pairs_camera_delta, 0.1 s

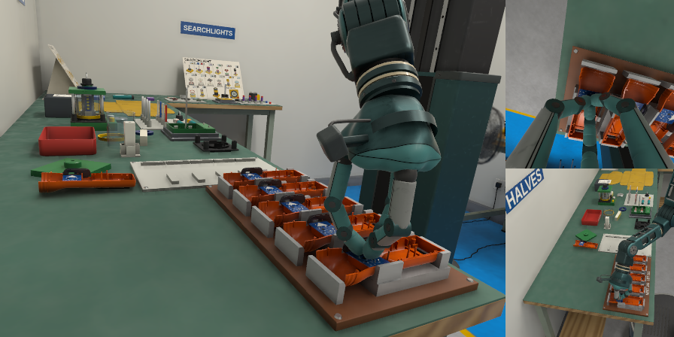R 128 84 393, -8 96 26, -17 -27 95, 0, tips 0 -5 150, 8 5 151, -8 4 151. Base. Camera 225, 8 -96 -27

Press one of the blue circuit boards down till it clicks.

position x=-1 y=+1 z=+4 rotation rx=+0.4 ry=-0.1 rz=+0.1 thumb thumb_x=+0 thumb_y=+6 thumb_z=-3 index index_x=-7 index_y=-4 index_z=-4 middle middle_x=+7 middle_y=-4 middle_z=-4 | base forward=+0 left=+0 turn_left=+0.0
